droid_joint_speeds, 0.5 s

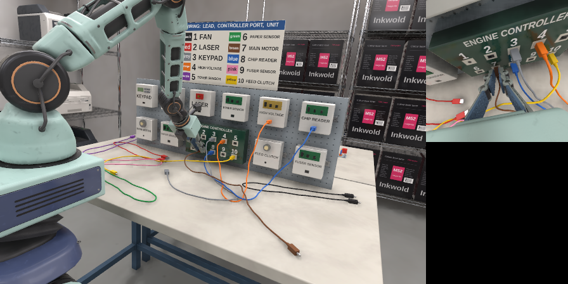R joints 21 45 27 117 25 -28 -38, 657 16 72, 72 1 -70, 2 -100 0, 11. Torso joints 417. Base. Camera -257 -544 369, 85 46 -24, 49 -87 7

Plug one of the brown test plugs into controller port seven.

[0.01, -0.01, 0.01, 0.01, -0.02, 0.01, 0.00, 0.79, 0.000, 0.000, 0.000, 0.000]
